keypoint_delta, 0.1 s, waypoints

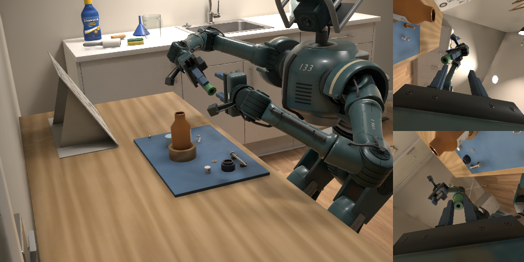R 7 411 1440, 43 33 -84, 31 82 49, 22. L 45 377 1310, -38 0 93, -1 -100 -1, 48. Base. Camera 613, -2 36 93, 100 6 0

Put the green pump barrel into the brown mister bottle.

R518507466478422490487418463 L500501500500499500500499500 B500500500
